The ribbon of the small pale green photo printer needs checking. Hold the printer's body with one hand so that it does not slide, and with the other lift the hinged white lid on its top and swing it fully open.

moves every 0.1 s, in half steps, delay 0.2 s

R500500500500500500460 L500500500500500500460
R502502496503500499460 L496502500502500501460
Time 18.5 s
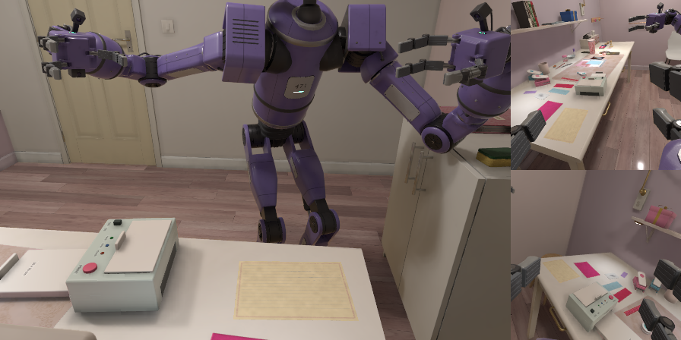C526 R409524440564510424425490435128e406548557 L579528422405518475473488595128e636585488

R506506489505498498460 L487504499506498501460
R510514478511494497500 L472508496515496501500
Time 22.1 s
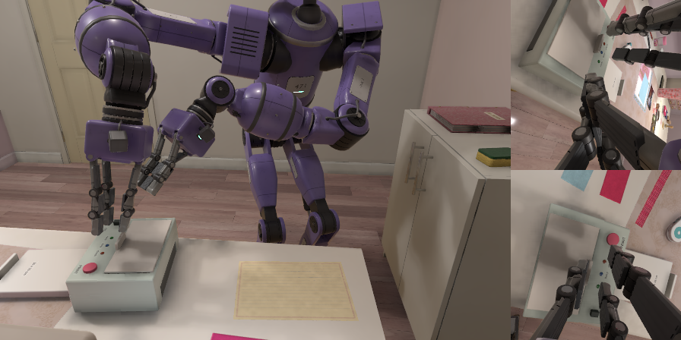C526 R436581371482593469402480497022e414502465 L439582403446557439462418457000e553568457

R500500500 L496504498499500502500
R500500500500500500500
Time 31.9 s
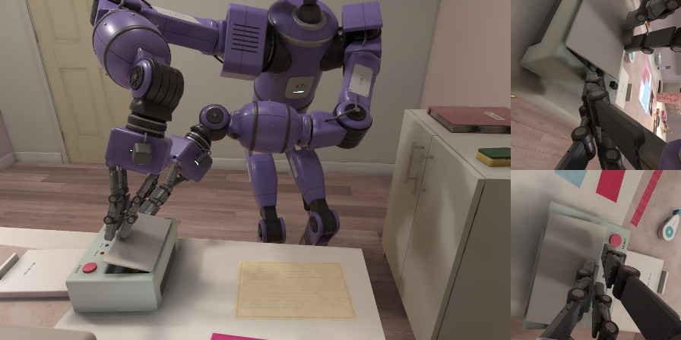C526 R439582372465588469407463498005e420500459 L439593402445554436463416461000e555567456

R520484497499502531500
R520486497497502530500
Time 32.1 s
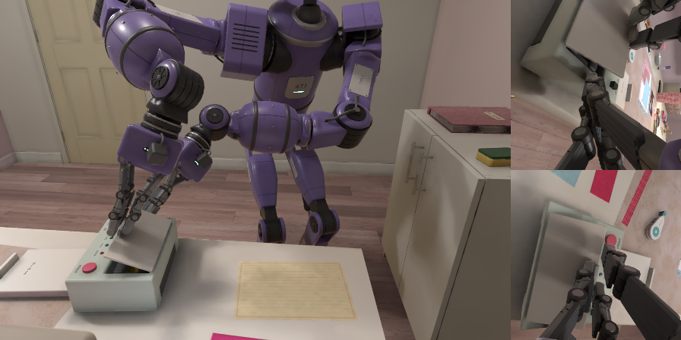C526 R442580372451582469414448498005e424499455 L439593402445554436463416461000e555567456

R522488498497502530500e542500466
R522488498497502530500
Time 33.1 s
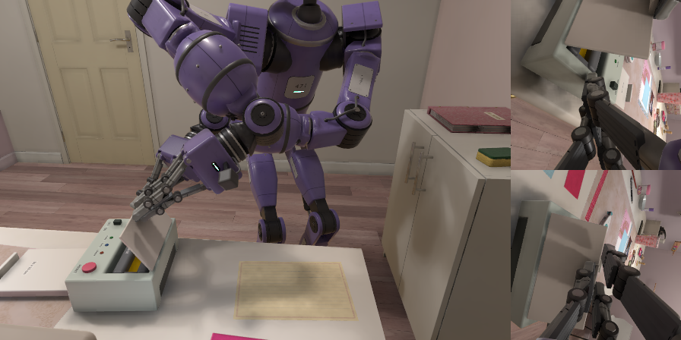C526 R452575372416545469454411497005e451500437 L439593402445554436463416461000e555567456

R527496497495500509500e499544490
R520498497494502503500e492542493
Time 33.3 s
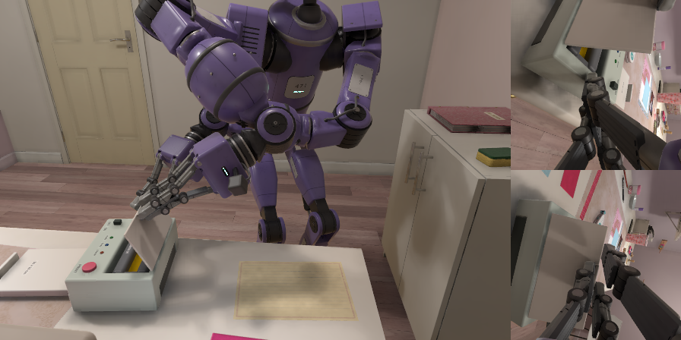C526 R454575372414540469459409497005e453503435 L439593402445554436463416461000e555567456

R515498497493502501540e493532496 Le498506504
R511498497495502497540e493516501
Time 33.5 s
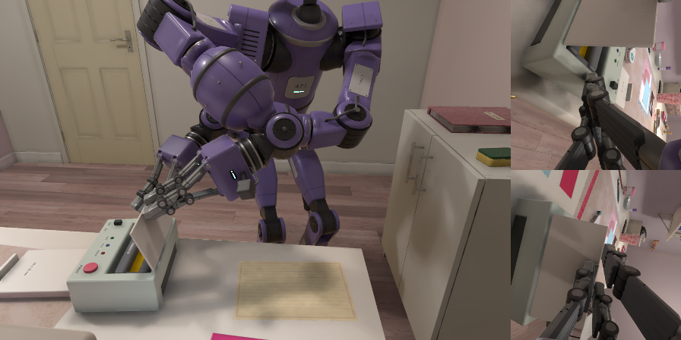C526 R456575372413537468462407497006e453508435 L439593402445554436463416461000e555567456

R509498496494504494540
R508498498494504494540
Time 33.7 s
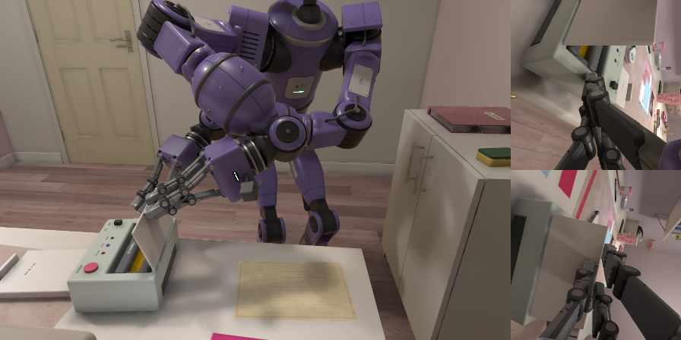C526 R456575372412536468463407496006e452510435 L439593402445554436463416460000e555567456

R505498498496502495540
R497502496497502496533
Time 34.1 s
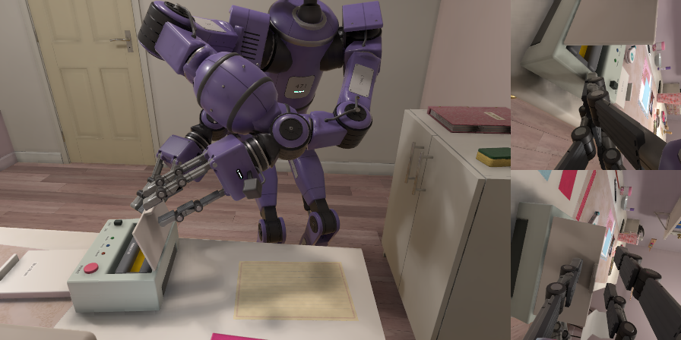C526 R457574372413537469461408499054e452510435 L439593402445554436463416461000e555567456

hold
R498502499
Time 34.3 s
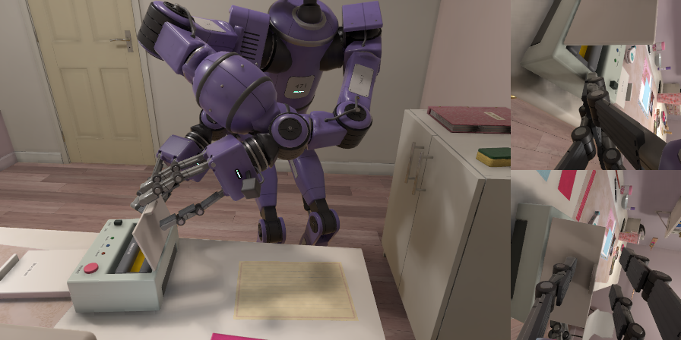C526 R457574372413537469461408500053e452510435 L439593402445554436463416461000e555567456

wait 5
R497504496
R496506495
hold
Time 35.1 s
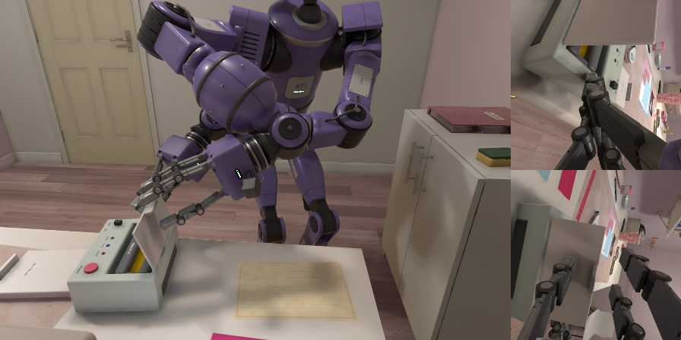C526 R457574372413537469461408500053e452510435 L439593402445554436463416461000e555567456

hold
hold
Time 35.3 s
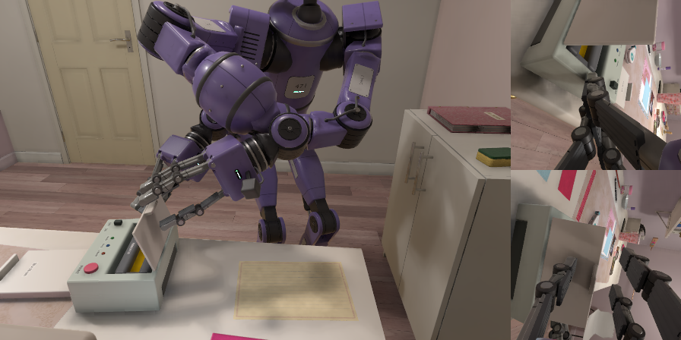C526 R457574371413537469461408500053e452510435 L439593402445554436463416461000e555567456

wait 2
R499502497
hold
R496502498499500493500
R490502497501500482500e477476513 Le499504502
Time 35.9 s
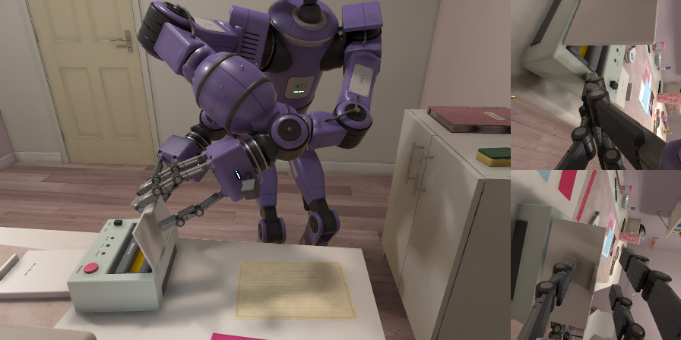C526 R457574371413537469461408500053e452510435 L439593402445554436463416461000e555567456

R485506499502500471500e471460520
R485512499501500464500e459468525
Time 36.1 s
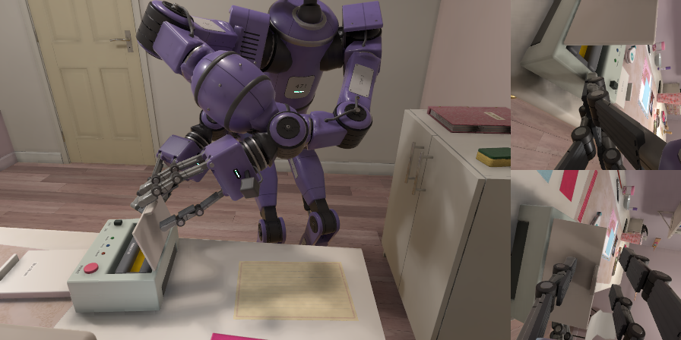C526 R456574371416545469453412500053e450508436 L439593402445554436463416461000e555567456

R492518498500500463500e456480526
R501522498500500466500e463492521
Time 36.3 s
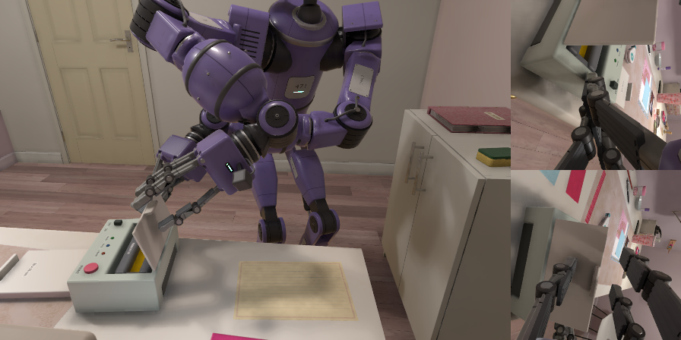C526 R455576371423556469441419500053e446504438 L439593402445554436463416461000e555567456

R514518499500500475500
R523510499501500482500
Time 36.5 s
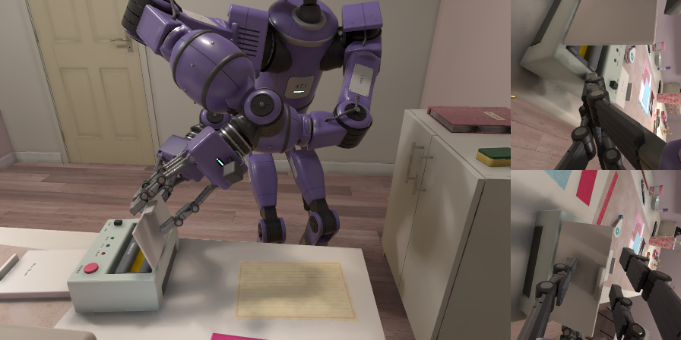C526 R455577371429563469434425500053e442503441 L439593402445554436463416461000e555567456

R529504498
R531502497
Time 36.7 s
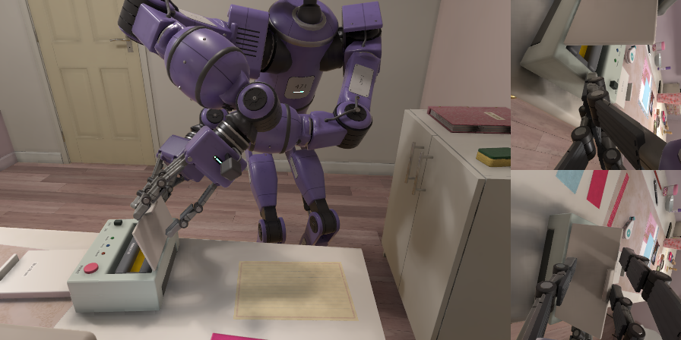C526 R459578371434568469428430500053e441503441 L439593402445554436463416461000e555567456

R529500498
R524498497
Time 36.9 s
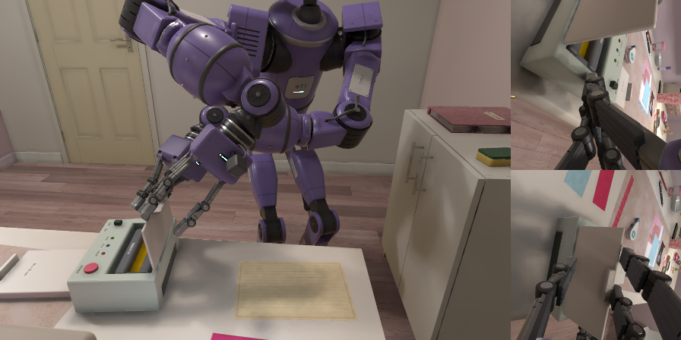C526 R461578371434568469428430500053e443503440 L439593402445554436463416461000e555567456

R517498498
R510498499
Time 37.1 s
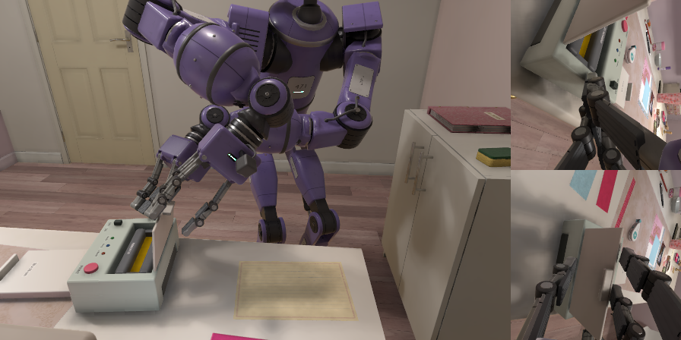C526 R465578371434568469428430500053e445502439 L439593402445554436463416461000e555567456

R504500497
hold
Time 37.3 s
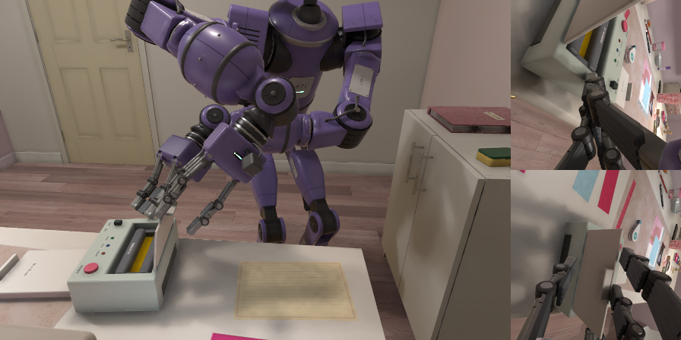C526 R466577372434568469428430500053e446502439 L439593402445554436463416461000e555567456

hold
hold
hold
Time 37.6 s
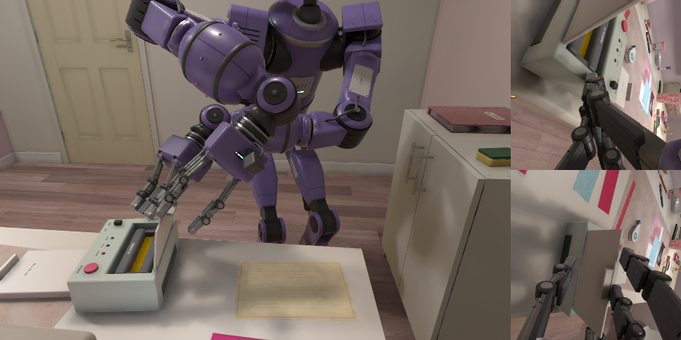C526 R466577371434568469428430500053e446502439 L439593402445554436463416461000e555567456

R499494497 L499512502
R498480499 L501500503
R493462505 L509480512
R487448511500500500528e475488516 L517458523504500500540
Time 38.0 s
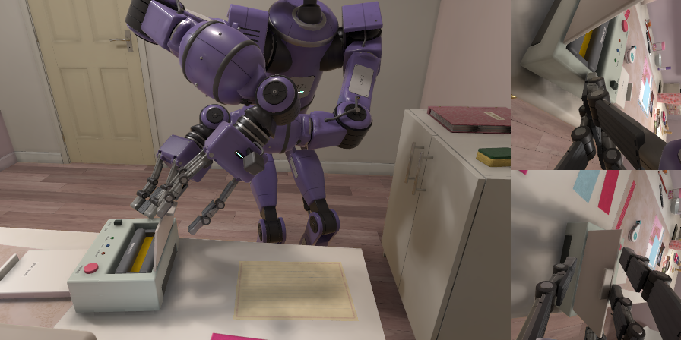C526 R466575371434568469428430499053e446501439 L439593402445555437463416459000e555567455

R480442519 L526450532502500501540
R475448525 L532458538502500501540
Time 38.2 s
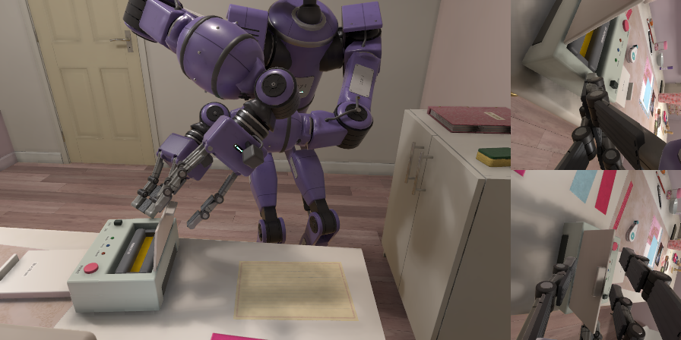C526 R465571372434568469428430499053e443500441 L440590403445556437463417458000e557566454

R470454529 L537468541500500500540e535498490
R467460532 L539472542500500500540
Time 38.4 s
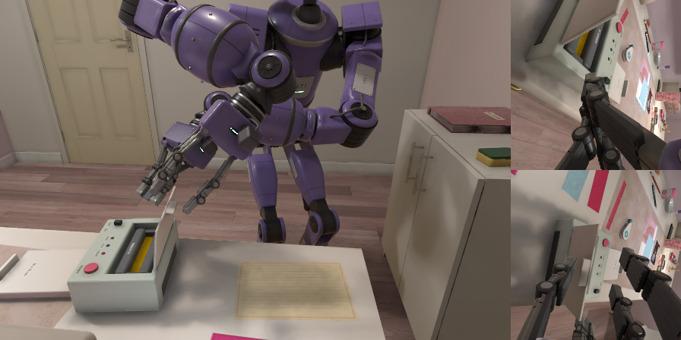C526 R463565374434568468428430499053e439498444 L443585407445556438463417458000e561566453

R467468532 L535478540501500498540
R470476529 L529484534501500498536
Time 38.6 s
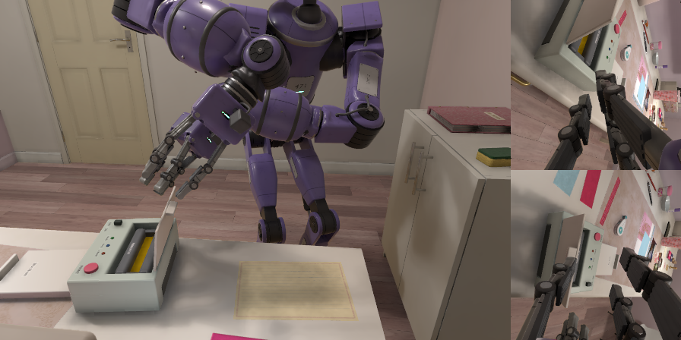C526 R458559379434568468428430499073e434496448 L449581413445555438463417458044e565566452

R478486520 L521490525
R485492510 L515494515
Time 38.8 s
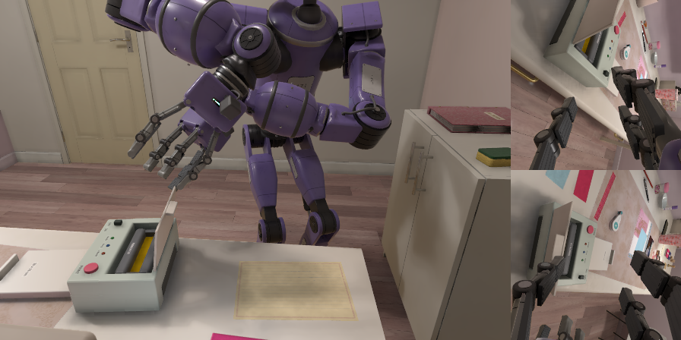C526 R456557381434568468428430499081e430496451 L451579416445556438463417458071e567567452

R493498505
hold
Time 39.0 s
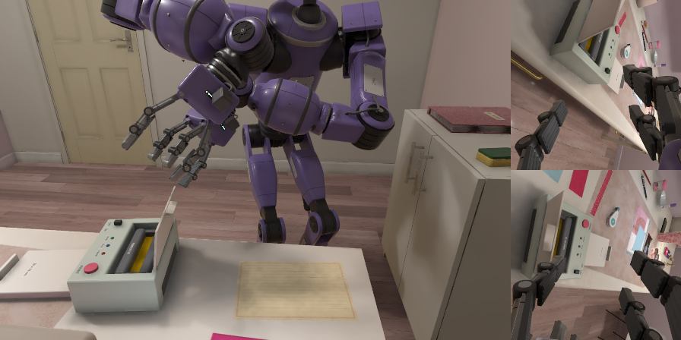C526 R453555383434568468428430499081e428496453 L454578419445556438463417458080e568567452

hold
hold
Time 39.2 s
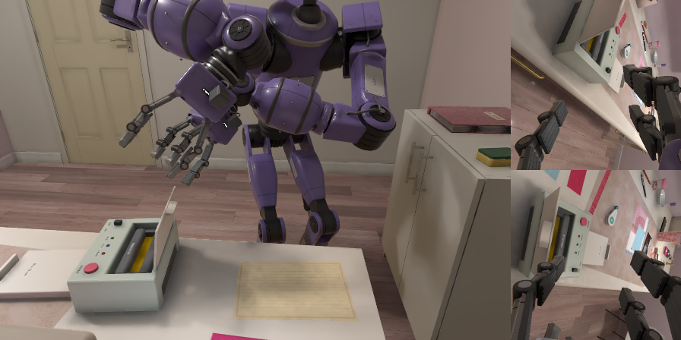C526 R453555384434568469428430499081e428496453 L454578419445556438463417458080e568567452

hold
hold
R502498501
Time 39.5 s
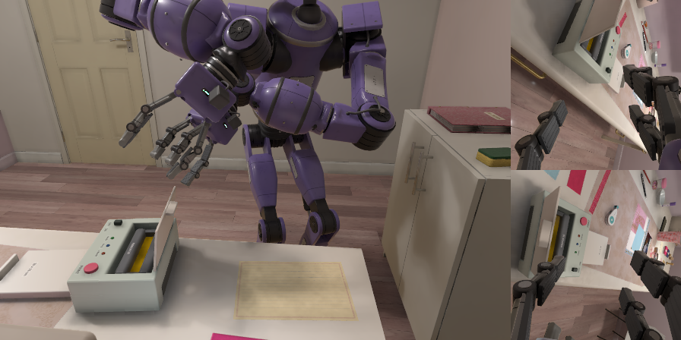C526 R453555384434568469428430499081e428496453 L454578419445556438463417458080e568567452

hold
hold
R502500501
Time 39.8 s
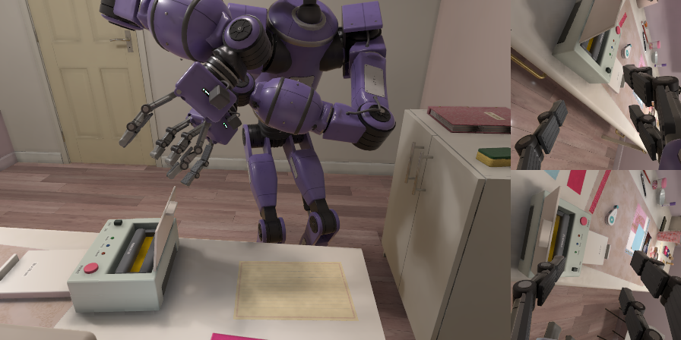C526 R453555384434568469428430499081e428496453 L454578419445556438463417458080e568567452

hold
hold
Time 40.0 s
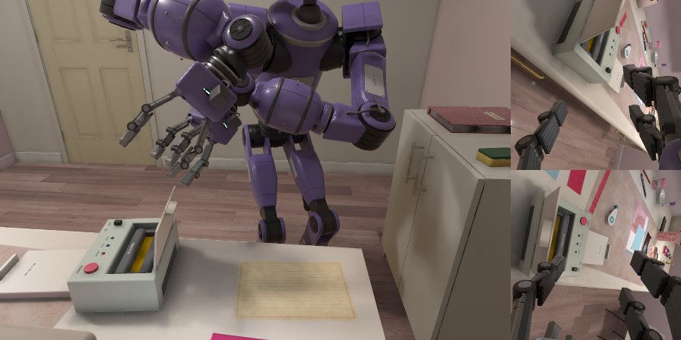C526 R453555384434568469428430499081e428496453 L454578419445556438463417458080e568567452

hold
hold
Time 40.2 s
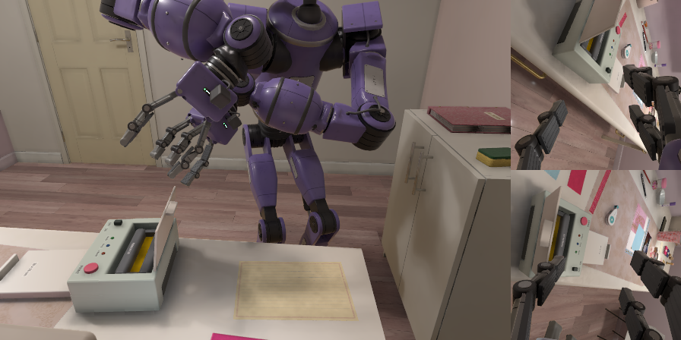C526 R454555384434568469428430499081e428496453 L454578419445556438463417458080e568567452

hold
hold
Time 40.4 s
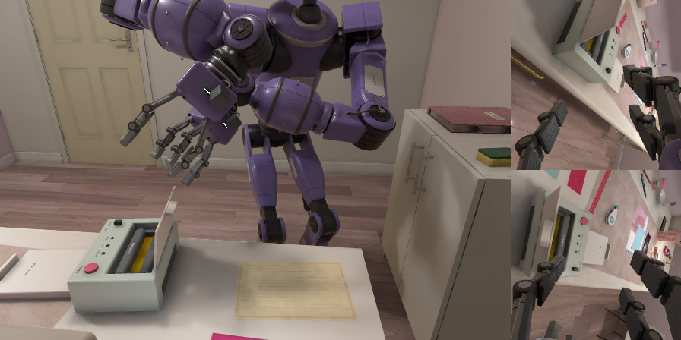C526 R454555384434568469428430499081e428496453 L454578419445556438463417458080e568567452

hold
hold
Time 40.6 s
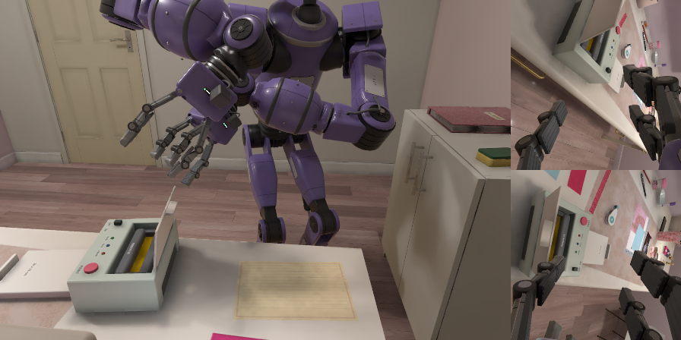C526 R454555384434568469428430499081e428496453 L454578419445556438463417458080e568567452

done
